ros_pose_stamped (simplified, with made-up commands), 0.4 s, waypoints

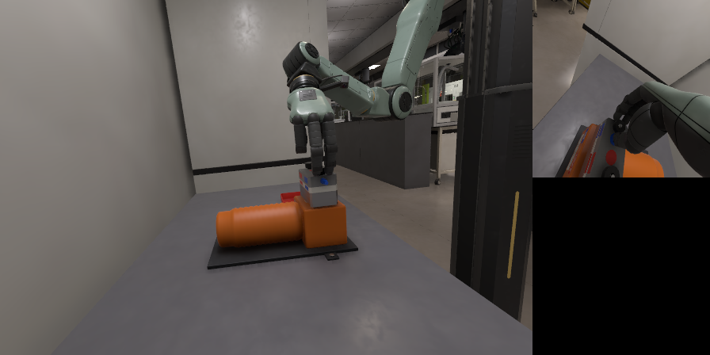R 416 466 181, 0 0 -100, -15 99 0, 23, tips 14 35 148, 32 75 150, 8 79 150, -13 52 67. Camera 391 964 260, 27 -94 -19, -96 -26 -10
pose: {position: {x: 0.4156, y: 0.4659, z: 0.1807}, orientation: {x: -0.076, y: 0.997, z: -0.002, w: 0.000}}
gripper: {position: 0.0229}
thumb: {thumb_x: 0.0141, thumb_y: 0.0346, thumb_z: 0.1477}
index: {index_x: 0.0323, index_y: 0.0746, index_z: 0.1498}
middle: {middle_x: 0.0077, middle_y: 0.0785, middle_z: 0.1496}
ring: {ring_x: -0.0133, ring_y: 0.0521, ring_z: 0.0673}

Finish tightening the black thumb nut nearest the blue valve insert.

pose: {position: {x: 0.4174, y: 0.4662, z: 0.1819}, orientation: {x: -0.353, y: 0.936, z: 0.001, w: -0.001}}
gripper: {position: 0.0206}
thumb: {thumb_x: 0.0191, thumb_y: 0.0366, thumb_z: 0.1487}
index: {index_x: 0.0303, index_y: 0.0727, index_z: 0.1499}
middle: {middle_x: 0.0077, middle_y: 0.0760, middle_z: 0.1496}
ring: {ring_x: -0.0133, ring_y: 0.0481, ring_z: 0.0803}
